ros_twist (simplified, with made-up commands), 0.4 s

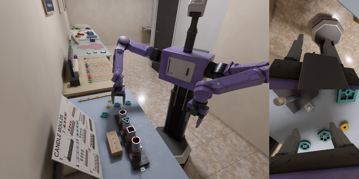R 474 -285 91, 0 0 -100, 61 -79 0, 73. L 400 239 187, 0 0 -100, -10 -99 0, 51. Base. Camera 1024 341 718, -65 -55 -52, -66 75 3

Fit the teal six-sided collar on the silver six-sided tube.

right_twist: {linear: {x: -0.069, y: -0.114, z: -0.086}, angular: {x: 0.00, y: 0.00, z: 0.06}}
right_gripper: {position: 0.072}
left_twist: {linear: {x: 0.000, y: 0.000, z: 0.000}, angular: {x: 0.00, y: 0.00, z: 0.00}}
left_gripper: {position: 0.051}
cmd_vel: {linear: {x: 0.000, y: 0.000}, angular: {z: 0.000}}
